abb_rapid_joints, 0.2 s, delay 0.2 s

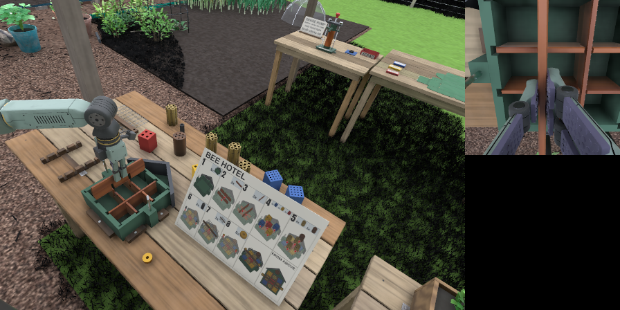R joints -19 110 74 111 65 97 -49, 540 -282 137, 0 0 -100, -74 -67 0, 7. Torso joints 573. Base. Camera -100 -503 821, 71 -18 -68, -15 -98 10
MoveAbsJ [-18.6,110.2,73.6,111.5,65.0,96.9,-49.4], vmax, fine, tool0;
g_MoveTo 7.0;
Set_torso [573.0];
Set_base [0.0,0.0,0.0];

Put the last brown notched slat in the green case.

MoveAbsJ [-18.7,109.5,74.8,112.4,66.0,95.9,-50.2], vmax, fine, tool0;
g_MoveTo 0.2;
